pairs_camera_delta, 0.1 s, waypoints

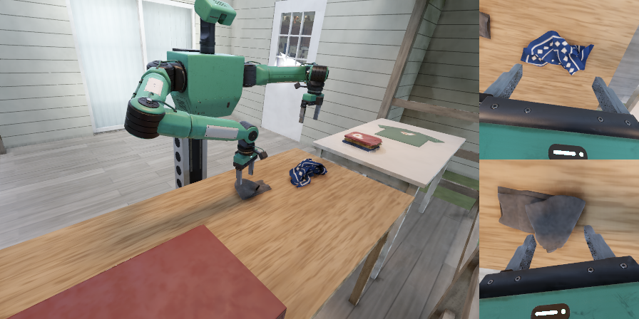R 24 73 1005, -1 86 52, -58 41 -70, 76. L 336 -198 1145, -8 90 44, 75 -23 61, 110. Base. Camera 1391, 7 -90 -44

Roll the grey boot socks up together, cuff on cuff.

R: position x=-4 y=+5 z=+2 rotation rx=-0.2 ry=+4.8 rz=+2.1 | L: position x=+0 y=+0 z=+0 | base forward=+0 left=+0 turn_left=+0.0
